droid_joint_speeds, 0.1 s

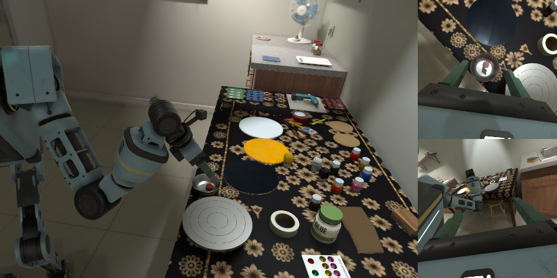R joints 79 35 -15 130 -75 67 -9, 424 -78 309, 4 98 -17, 99 -7 -13, 110. L joints 69 14 54 122 -44 -115 -173, 298 654 108, -9 55 -83, 99 12 -2, 80. Torso joints 229. Camera 926 412 595, -80 32 -51, 34 94 6

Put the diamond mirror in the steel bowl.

done
